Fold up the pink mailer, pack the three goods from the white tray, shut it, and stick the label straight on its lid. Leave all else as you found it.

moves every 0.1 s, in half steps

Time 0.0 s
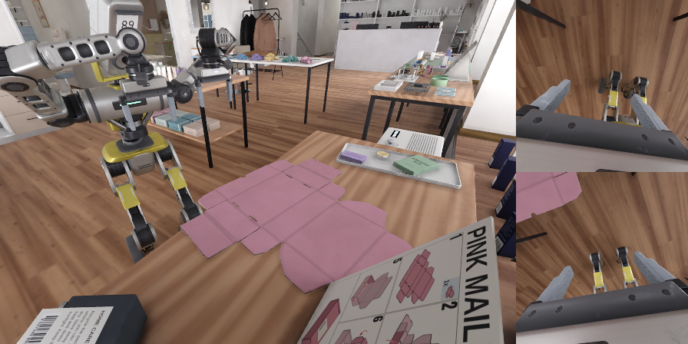C531 R421561420500600500420500440110e352518402 L458563481500600500420500439110e463514552

hold
R500496500 L500496500
R500488500e500488500 L500488500e500488500
R500476500e500474500 L500474500e500474500
R500464500e500462500 L500464500e500462500
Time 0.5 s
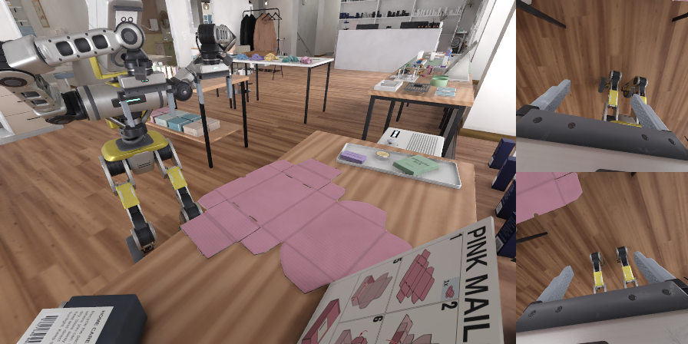C531 R421558420500600500420500440110e352516402 L458560481500600500420500439110e463511552

R500454500e500458502 L500454500e500458500
R500446500e500456502 L500448500e498456500
R500452500e500456502 L500452500e498456500
R500458500e500458500 L500458500e500458500
R500460500e500458500 L500460500e500458500
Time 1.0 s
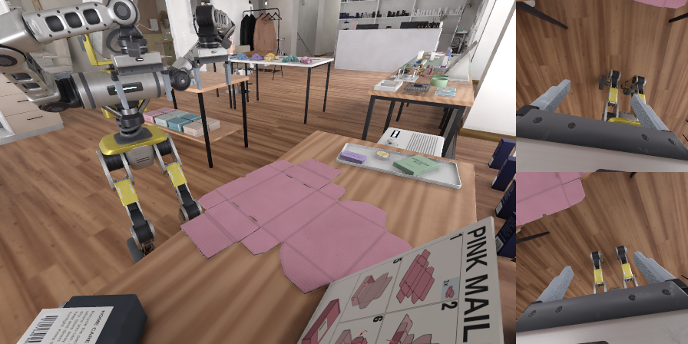C531 R421545420500600500420500440110e352504402 L458546481500600500420500439110e462500552

R500458500e500458500 L500458500e500458500
R500458500e500458500 L500458500e500458500
R500458500e500458500 L500458500e500458500
R500460500e500458500 L500460500e500458500
R500460500e500460500 L500460500e500458500
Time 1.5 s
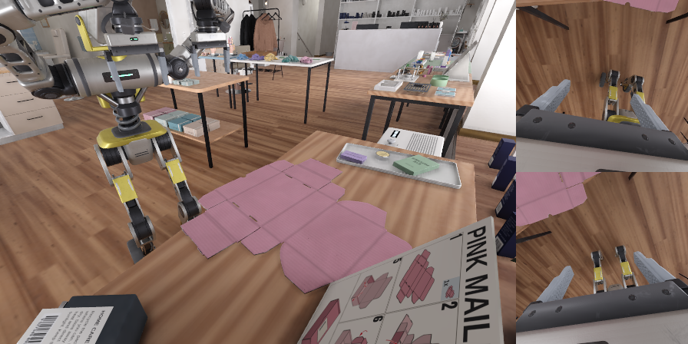C531 R421533420500600500420500440110e352493403 L458535481500600500420500439110e462488552

R500462500e500460498 L500462500e500460500
R500462500e500460498 L500460500e502460500
R500458500e500458500 L500458500e500458500
R500458500e500458500 L500458500e500458500
R500464500e500460498 L500464500e502460500
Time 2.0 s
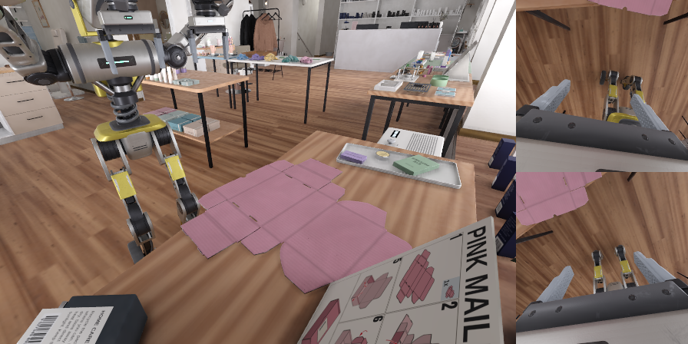C531 R421522420500600500420500440110e352482402 L458524481500600500420500439110e462477552

R500474500e500466496 L500474500e504464500
R500486500e500480498 L500488500
R500496500
hold
hold
hold
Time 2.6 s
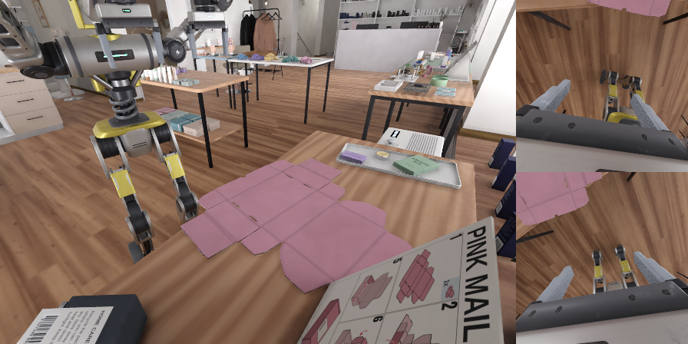C531 R421520420500600500420500440110e352477402 L458522481500600500420500439110e463473552

L500498500
B503500503
B513500510
B525500520
B538501529
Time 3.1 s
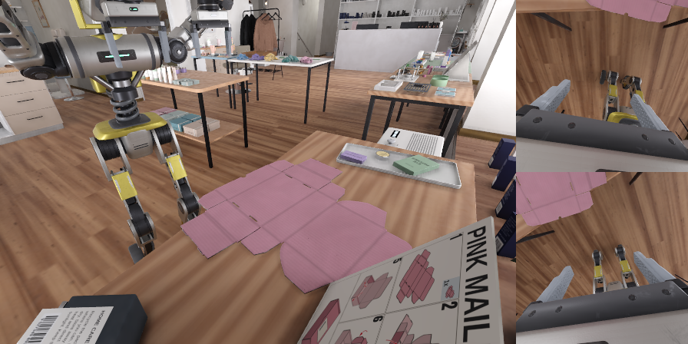C531 R428520418500600500423500437110e358477398 L463522479500600500423500436110e464473551

R504502498 B548502538
B556502544
B562503549
R502500500 B565503552
L502500502 B566503552
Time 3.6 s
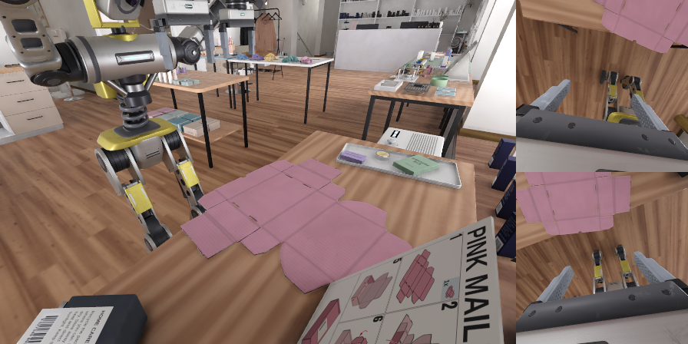C531 R463520407500600500435500424110e395477377 L487522474500600500435500424110e475473546

B563503550
B558503546
B551502541
L498500500 B541501533
B530501525
